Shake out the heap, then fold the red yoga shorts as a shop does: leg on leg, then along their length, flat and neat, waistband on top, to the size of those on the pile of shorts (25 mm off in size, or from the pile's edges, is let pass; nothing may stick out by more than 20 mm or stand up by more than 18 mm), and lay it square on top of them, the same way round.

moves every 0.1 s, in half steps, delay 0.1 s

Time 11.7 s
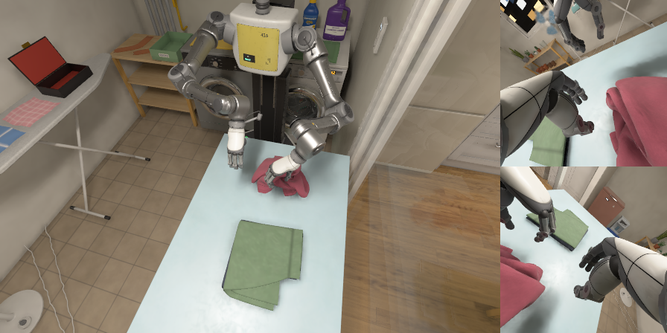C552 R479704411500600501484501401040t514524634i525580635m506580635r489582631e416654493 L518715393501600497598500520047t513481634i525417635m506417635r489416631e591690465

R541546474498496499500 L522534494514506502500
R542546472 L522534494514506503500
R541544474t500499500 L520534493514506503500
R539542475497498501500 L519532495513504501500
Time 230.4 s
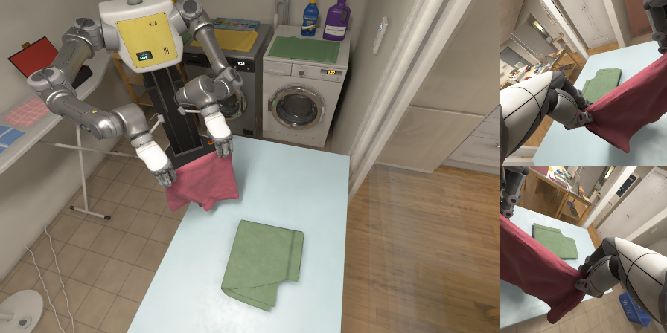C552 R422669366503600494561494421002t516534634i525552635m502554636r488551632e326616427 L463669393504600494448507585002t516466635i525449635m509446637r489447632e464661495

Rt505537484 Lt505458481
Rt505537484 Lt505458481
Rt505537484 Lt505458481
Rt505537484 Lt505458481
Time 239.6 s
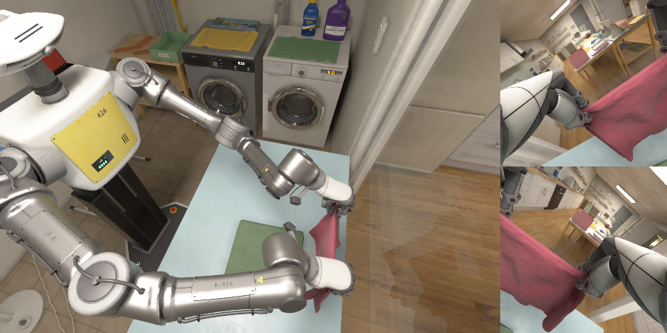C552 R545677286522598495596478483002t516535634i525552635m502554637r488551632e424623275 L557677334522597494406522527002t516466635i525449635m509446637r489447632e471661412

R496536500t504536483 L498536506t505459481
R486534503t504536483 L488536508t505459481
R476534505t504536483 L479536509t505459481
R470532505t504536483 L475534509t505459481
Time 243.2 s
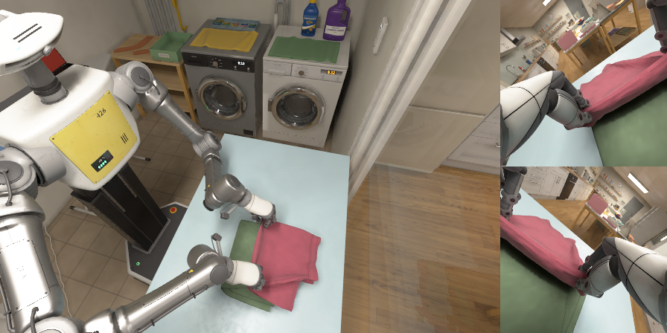C552 R490721298514599497598486485002t516535634i525553635m502554637r488551632e395642251 L501721347514599496404515525002t516466635i525449635m509446637r489447632e438701434

R474512506t504536483 L474514511t505459481
R474510505t504536483 L476512510t505459481
R475510503t504536483 L477512508t505459481
R477510503t504536483 L479512509t505459481
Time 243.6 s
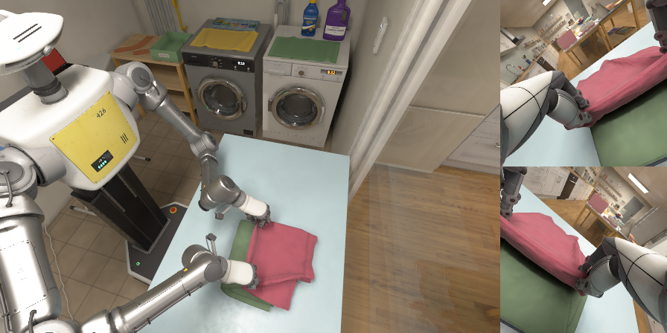C552 R485724299514599497598486485002t516535634i525553635m502554637r488551632e392644250 L497724348514599496404515525002t516466635i525449635m509446637r489447632e435704436

R479510504t504536483 L479510509t505459481
R481510505t504536483 L481510509t505459481
R481508503t504536483 L482510508t505459481
R481508503t504536483 L484510507t505459481
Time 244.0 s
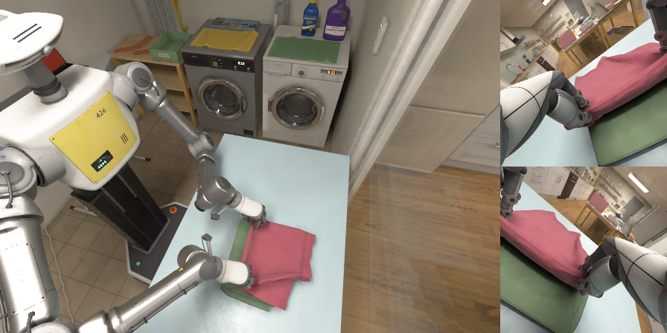C552 R481727300514599497598486485002t516535634i525553635m502554637r488551632e390646250 L493727349514599496404515525002t516466635i525449635m509446637r489447632e432705437

R484506502t504536483 L486508507t505459481
Rt504536483 L491504507t505459481
Rt504536483 Lt505459481
R496498500t504536483 Lt505459481
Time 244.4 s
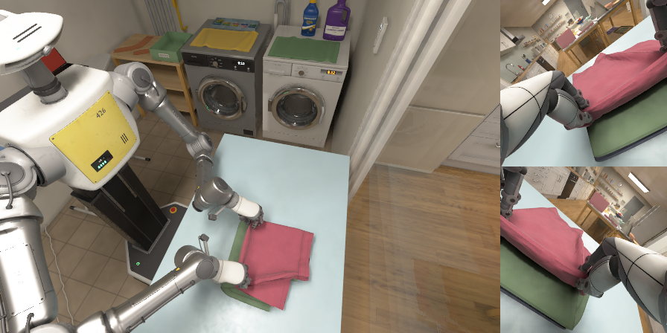C552 R479728301514599497598486485002t516535634i525553635m502554637r488551632e389647250 L490728349514599496404515525002t516466635i525449635m509446637r489447632e430706438

Rt504536483 Lt505459481
R496498500t504536483 L496498505t505459481
R493500501t504536483 L493500506t505459481
R488502504t504536483 L488504508t505459481
R485504505t504536483 L485506509t505459481
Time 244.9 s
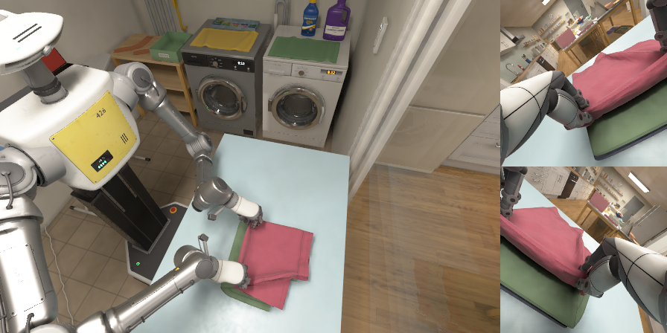C552 R478729301514599497598486485002t516535634i525553635m502554637r488551632e388647249 L490729349514599496404515525002t516466635i525449635m509446637r489447632e429706438

R483506504t504536483 L484508508t505459481e498500506
R482506506t504536483 L483508510t505459481
R482506506t504536483 L483508510t505459481
R482506506t504536483 L483508510t505459481
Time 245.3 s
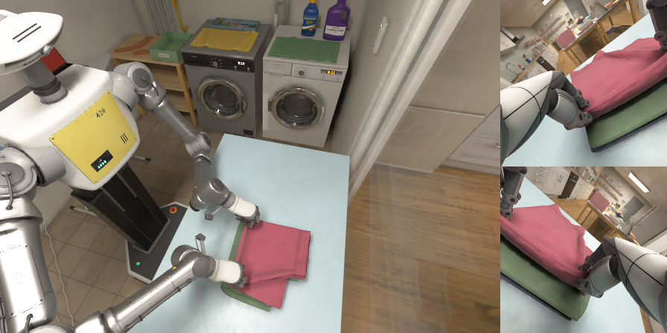C552 R475730302514599497598486485002t516535634i525553635m502554637r488551632e387648249 L487730351514599496404515525002t516466635i525449635m509446637r489447632e428707440

R482506506t504536483 L484508508t505459481
R483506504t504536483 L485508509t505459481
R486506503t504536483 L486506507t505459481
R488504504t504536483 L488506508t505459481
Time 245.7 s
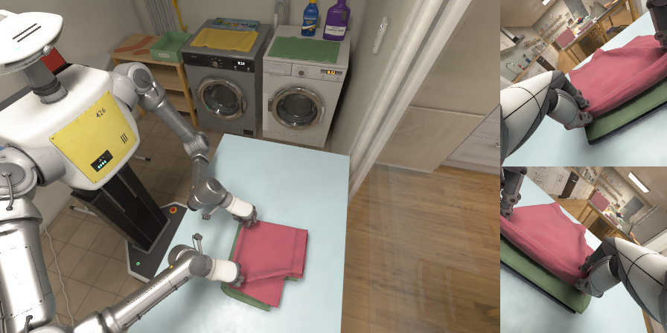C552 R472732303514599497598486485002t516535634i525553635m502554637r488551632e386650249 L484732351514599496404515525002t516466635i525449635m509446637r489447632e425708441

R490504502t504536483 L491504507t505459481
R493502501t504536483 L493502506t505459481
Rt504536483 L496502505t505458481
R496498500t504536483 Lt505458481
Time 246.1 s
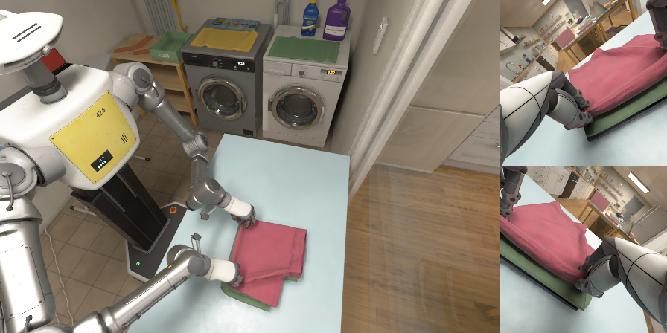C552 R471733303514599497598486485002t516535634i525553635m502554637r488551632e385651249 L483733352514599496404515525003t516466635i525448635m509446637r489447632e424709442

Rt504536483 Lt505458481
Rt504536483 Lt505458481
R496500498t504536483 L497500503t505458481
R493500497t504536483 L495502502t505458481
R492500494t504536483 L494502500t505458481
R492500494t504536483 L492502499t505458481
R492500494t504536483 L492500499t505458481
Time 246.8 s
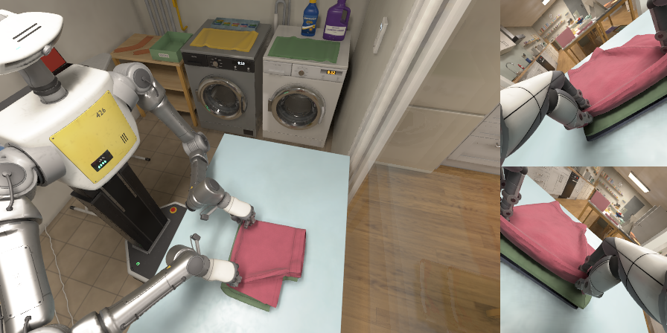C552 R471733303514599497598486485002t516535634i525553635m502554637r488551632e384651249 L482733351514599496404515525003t516466635i525449635m509446637r489447632e424709441

R492500494t504536483 L494502500t505458481
Rt504536483 L496502500t505458481
Rt504536483 Lt505458481
Rt504536483 Lt505458481
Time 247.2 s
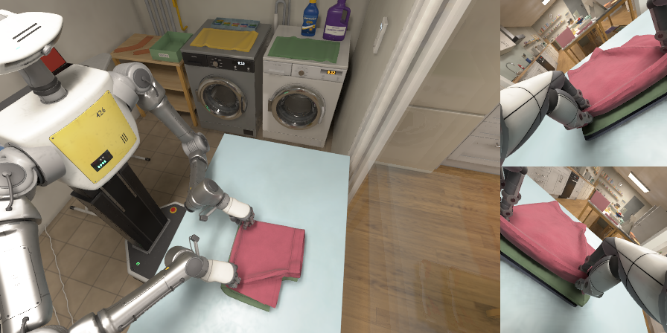C552 R470733302514599497598486485002t516535634i525553635m502554637r488551632e383650248 L481733351514599496404515525002t516466635i525449635m509446637r489447632e424709441

Rt504536483 Lt505458481
Rt504535485i494480490r500501500 L497502503501500503500t505460482i494519491m496513493r500501499
R494500498t502522491i498493496m504497496r500508501 L495502502t503473490i498504498m497502496r500491501
R492500499499500502500t499498498i501518502m503515499r499522501 L494500504t499499498i501481503m499483500r500476501
R491500501t497482500i500526501m502525500r499534501 L491500505501500503500t497517499i501473501m499470501r500475500
R493498501500500504500t496476502i499525500m501528500r501523500 L492500503t496524500i499471498m498478499r500477498
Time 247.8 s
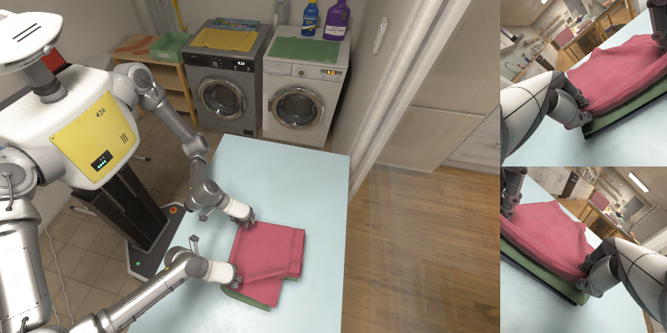C552 R469733302513599497598486485005t516537633i526558636m505560636r488561633e383650248 L481733351513599497404514525005t516463634i526442636m508440636r489437633e423709440

R492498503t497482501i499519498m501518499r501509498 L492498503501500503500t497520500m498485498
R491496505501500503500t499494500i499509499m501507499r501504498 L492498503500500504500t499506500i499491499m499494499
R489496506500500504500t500500499r500503499 L490498504500500504500i500498501
R489496506t500501500 L488498504500500504500t500498500
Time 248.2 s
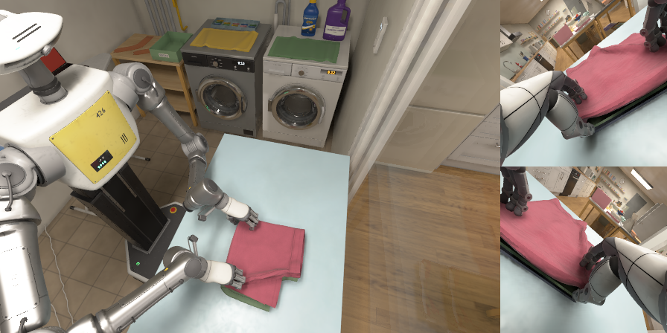C552 R468733302511599498598489485055t513514634i525586635m506586635r489584632e383650248 L479733351511599498404511525055t513486634i525414635m506415635r489414631e423709440

R487498505500498504500t500501500 L488498504500500504500i500501500
R486498503500500504500 L487498505500500504500
R486498503500500504500 L485498505501500503500
R485498505500500504500 L485498505501500503500e503500499
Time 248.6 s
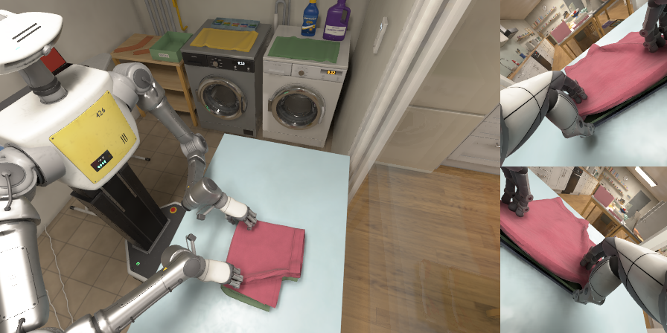C552 R465733303508600498599492485054t513516634i525586635m507586635r489586631e383649247 L477733352508600498404508525054t513484634i525414635m506414636r489414631e422710440

R484498507500500504500 L485498505502500505500
R484496507502500505500 L484498507
R482496506 L482498506500500504500
R481498505500500504500 L480498507500500504500
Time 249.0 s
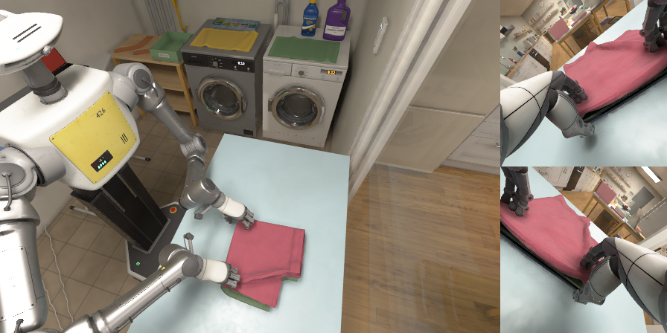C552 R462733303505600499599495485054t513516634i525586635m507586635r489586631e382648247 L474733352505600499403505525054t513484634i525414635m506413636r489413631e421710440

R478498506500500504500 L477498508500500504500m500502499
R477496508500500504500 L477498508500500504500
R477498508500500504500 L478496506500500504500
R475498507 L475496507m500502500
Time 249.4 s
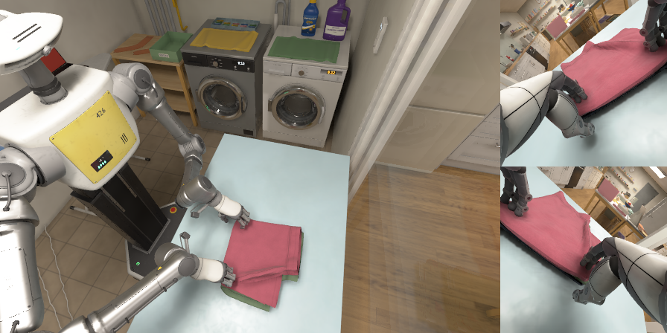C552 R458733304502600499599498485054t513516634i525586635m507586635r489586631e381647246 L470733354502600499403502526054t513484634i525414635m506413635r489413631e419711441

R475496507501500503500 L475498507501500503500
R475494507 L475496507m500503500
R475490507 L475490507
R475486507 L475486507
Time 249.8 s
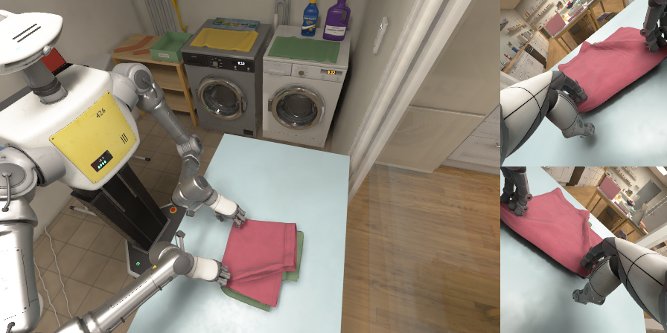C552 R453732305500600500599500485054t513516634i525586635m507586635r489586631e379647245 L465732355500600500403500526054t513484634i525414635m506414635r489413631e416712441

R477482508 L478482506m500499500e499500497
R482478508 L480480507e502498496
R484474507 L482476506e501498492
R488470504 L485472505e503498488
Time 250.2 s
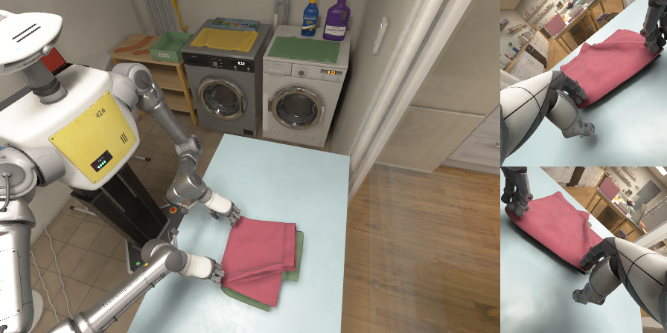C552 R448729306500600500599500485054t513516634i525586635m507586635r489586631e376645243 L460729356500600500403501526053t513484634i525414635m506415635r489413631e415712441

R490466504 L490466502
R492466503 L494466504
R497478503 L497478503
hold
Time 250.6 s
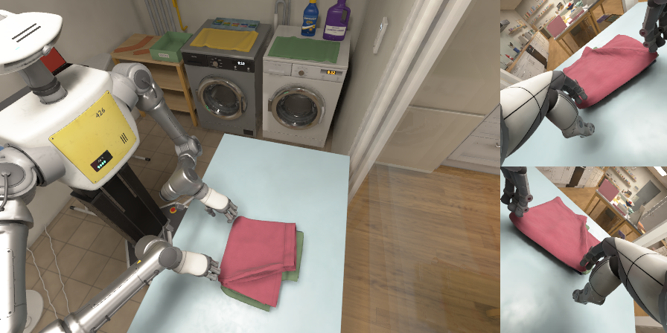C552 R446722307500600500599500485054t513516634i525586635m507586635r489586631e375641242 L458722356500600500403500526053t513484634i525414635m506415635r489413631e415712439

L499498502
hold
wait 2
R498498506 L498498504
R500498506 L500498504
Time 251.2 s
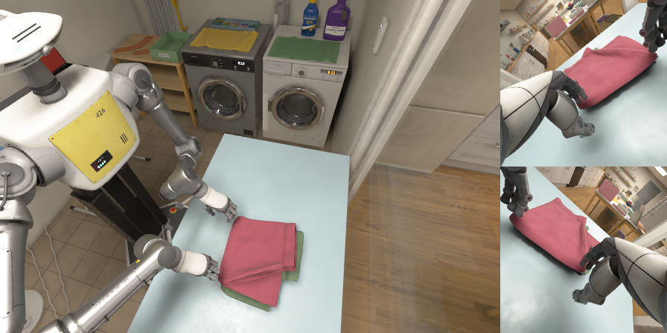C552 R446722307500600500599500485054t513516634i525586635m507586635r489586631e376641242 L458722356500600500403500526053t513484634i525414635m506415635r489413631e415712439

hold
hold
R501498503r500501500 Lm500499500
R508498501501498498500t499496500i500504500m500504500r500505500 L509498499501498498500t499504500i500496500m500496500r500496500
R520498499500498496500t499493500i500507500m500507500r500508500 L519498497499498497500t499507500i500493500m500493500r500493500
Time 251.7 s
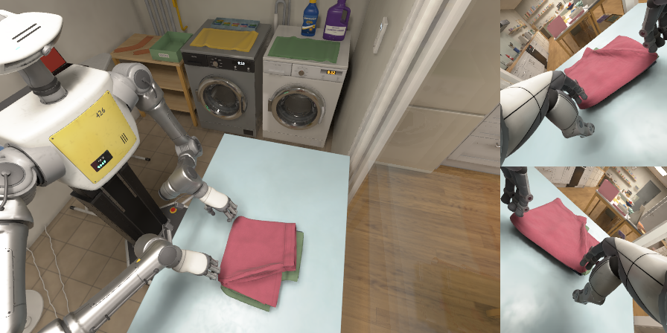C552 R446722307500600500599500485054t513516634i525586635m507586635r489586631e376641242 L458721356500600500403500526054t513484634i525414635m506414635r489413631e415712439

R529500499498498495500t498490500i500510500m500510500r500510500 L526500495500500496500t498510500i500490500m500490500r500490500
R532500500498498495500t498489500i500510500m500511500r500510500 L528500494498500495500t498510500i500489500m500489500r500490500
R534500501500496496500t498489500i500510500m500511500r500510500 L531500493498498495500t498511500i500489500m500489500r500490500
R536500497500496494500t498490500i500510500m500510500r500510500 L531502493498498495500t498511500i500490500m500490500r500490500
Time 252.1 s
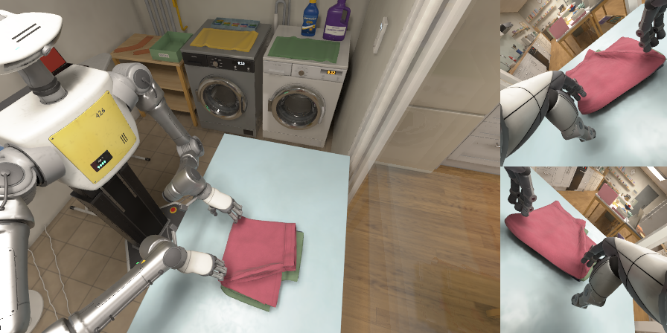C552 R452722307503600499599497487075t511505634i525597636m507597635r489598631e378641243 L463722355503600500403503525075t511494634i525403635m506403635r489403631e418711438

R536502497499496493500t498490500i500509500m500510500r500510500 L531502493499500493500t498510499i500492500m500490500r500489500
R536502497499498493500t499492499i500508499m500509500r500509500 L531504493499500493500t499508499i500493500m500491500r500492500e523492503
R535504499499498493500i500505499 L531504493497498492500i500495499r500495500
R533504499500496494500 L528506494
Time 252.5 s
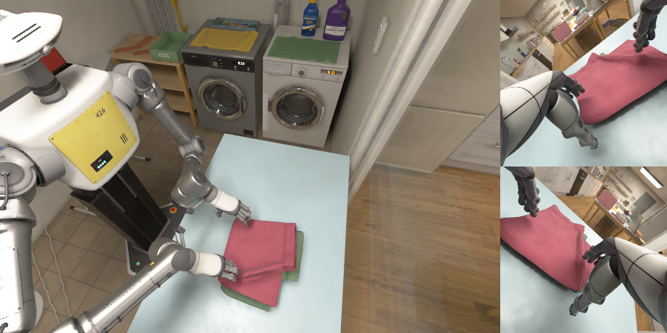C552 R460723306507600499599493489102t509492633i525610635m507611636r489611632e381642244 L470722353507600499403507524102t509508633i525390635m506390635r488389631e421710437

R530506500500496496500 L526506495498500495500
R526506500500498496500 L523508497498500495500
R522508500500498496500 L519508497
R517508501 L516510498499498497500
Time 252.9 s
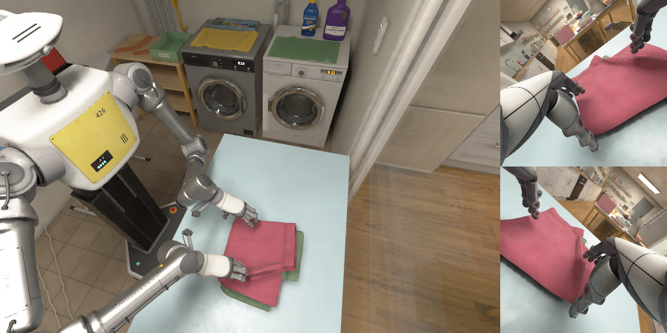C552 R467724305510599499599490492103t509490633i525613635m507613635r489613632e384643246 L476724351511599498403511523104t509510633i525392636m506387635r488387631e424709438

R511510500499500497500 L509510499
R506510500499500497500 L506512500499500497500
R504512502 L502512501
R499514502 L499514502
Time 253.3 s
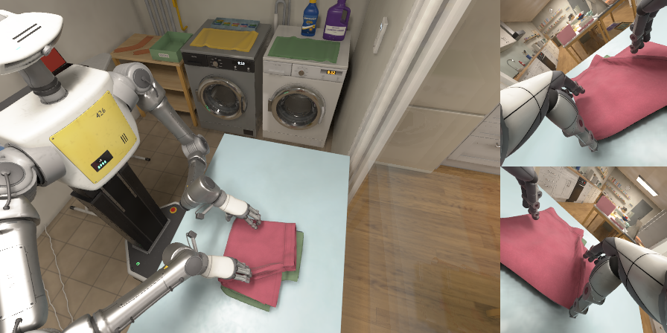C552 R470727305512599499599488492103t509490633i525613635m507613635r489613632e385645247 L479727350512599497403512523104t509510633i525392636m506387635r488387631e424709438

R497520501 L499520502
R499524502 L499524502
R498524504 L498526504e501500507
R498524504 L498524504
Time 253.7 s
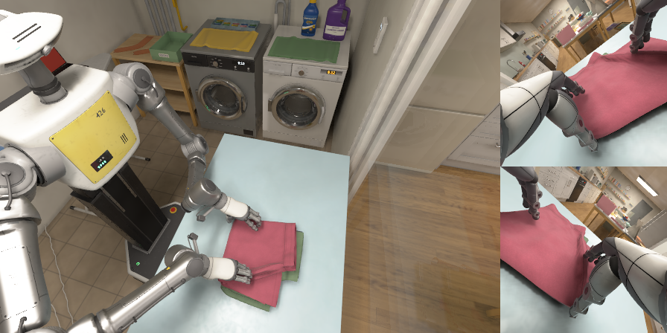C552 R470731305512599499599488492103t509490633i525613635m507613635r489613632e385648248 L479731350512599497403513523104t509510633i525392636m506387635r488387631e423709439

R499522502 L499522502
R499518502 L500518500
R502510501 L502510501
R506502500 L506502500i500495498
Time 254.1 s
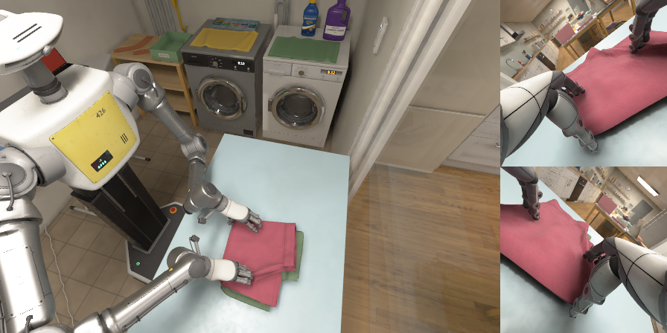C552 R470736305512599499599488492103t509490633i525613635m507613635r489613632e385651249 L479736350513599497403513523104t509510633i524392636m506387635r488387631e422710440

R509498499 L509500499i501494498
R508498501 L509500499i501493498
R506498500 L509500499500502500500i501492498
R506498502500502500500 L510498502
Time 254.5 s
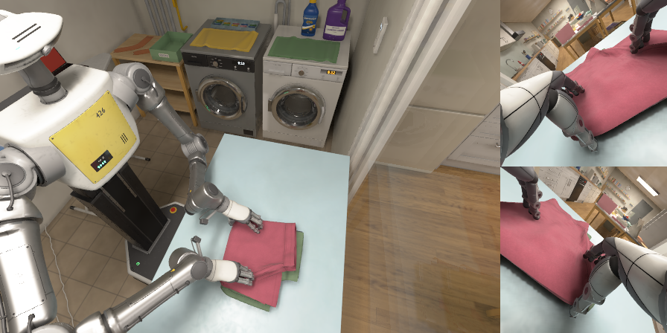C552 R472736305512599499599488492103t509490633i525612635m507613635r489613632e386651250 L481737350513599497403513523104t509510633i525390636m506388635r488387631e423709439

R504498502500504500500 L510498502500504500500
R504498502500506500500 L510498502500504500500
L508500501500504500500i500501500
R503500503498504499500 L509500499500504500500
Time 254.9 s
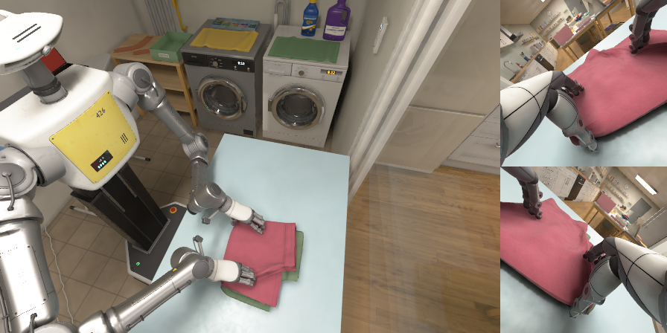C552 R473736305512599499599488490103t509490633i525612635m507613635r489613632e386652250 L483736350513599497404513525104t509510633i525386634m506388635r488387631e425709440

R504500502498504499500 L511498500500504500500
R504498502500504500500i500499500 L510498502500504500500m500499500
Ri500498500
Ri500497501 L502500501i500494498
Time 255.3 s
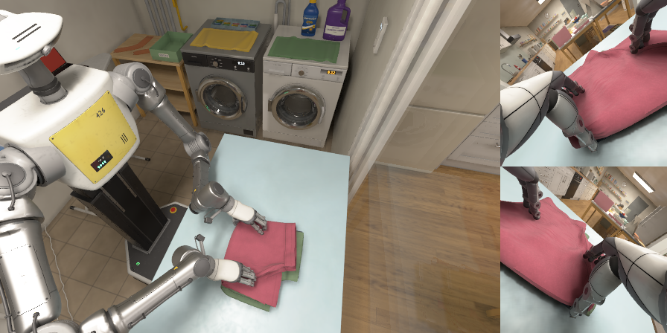C552 R474736305513599498598487487103t509490633i525612635m507613635r489613632e387653251 L485736350513599497405513528104t509511633i525392636m506388635r488387631e426708440

Ri500497501
Ri500496501 Li500494498
Ri500496501 Li500495498
Ri500496501 Lt500498500
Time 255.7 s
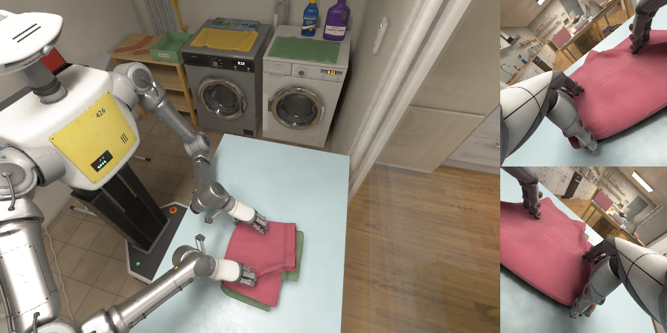C552 R474736305513599499598487487103t509489633i525608636m507613635r489613632e387653251 L485736349513599497405513528104t509511633i525388635m506387635r488387631e426708440

Rt500501500i499496501
R499500502499500502500i499496501 L499500502499500502500
L499500502500500504500i501496498
R499502502500500504500i500496501 L501502503
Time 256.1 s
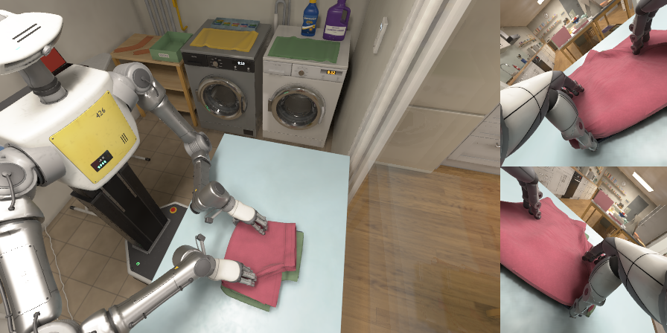C552 R474736305512599498598488487103t509490633i524606636m507613635r489613632e387653251 L485737349512599497405512528104t509510633i524388635m506387635r488387631e426708440

R499504502501500507500t500501500 L502502501502500505500
R499504502501500507500 L502502501502500505500
Rt500502500 L501504503502500505500
R499504502500500504500t500502500 Lt500499500
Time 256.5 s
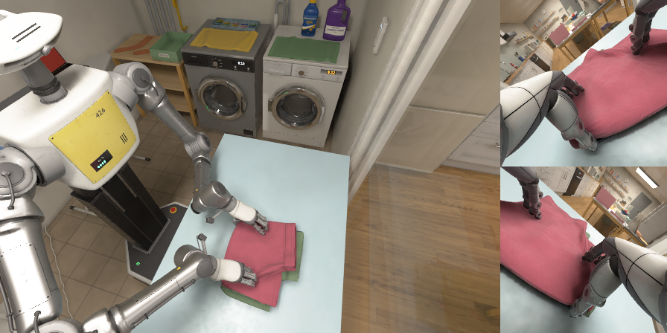C552 R474736305509600499599491487103t509490633i525606636m507613635r489613632e389651251 L486737349509600498404510528104t509510633i525388635m506388635r488387631e427707439

Rt501504501 L499504502t500498500
Lt500497501m500499500
R497506501 Lt500497501
hold
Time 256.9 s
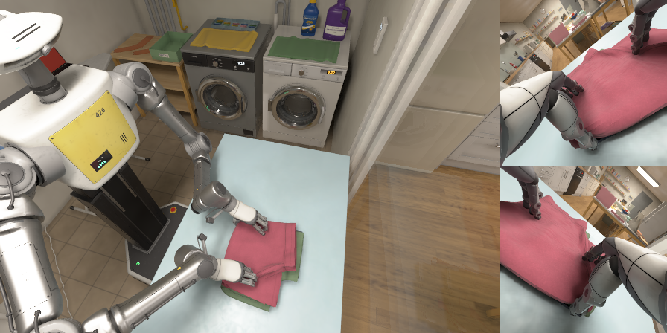C552 R474736305509600499599491487100t509493633i524606636m507613635r489613632e389651251 L485737349509600498404509528104t509508633i525388635m506387635r488387631e427707439

Rt500501500 Li501495498
Ri499495501
hold
Li501495497
hold
Ri500495501 Li501494497
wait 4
Li500494497
hold
hold
hold
Ri500495501 Lm500500501
Li500496498
hold
hold
hold
R497504501
R497502501 L501504503
Ri500494501 L504502502500502504500
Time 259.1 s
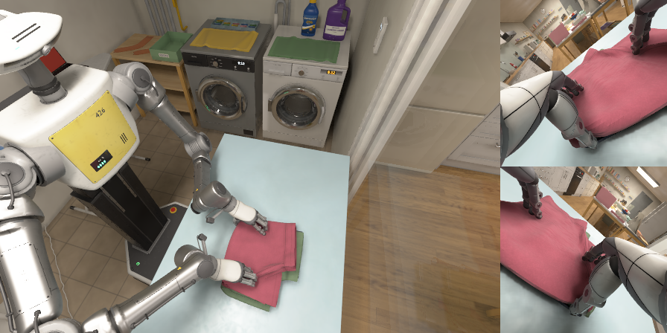C552 R474736305509600499599491487100t509493633i524606637m507613635r489613632e389651251 L485737349509600498404509528104t509507633i525385634m506387636r488387631e427707439

R499504502499502502500 L506502502i501496498
R502504501499504502500 L506504500501502503500
Ri499495501 L506504500499504502500m501498500
R500504500i499495501 L506504500
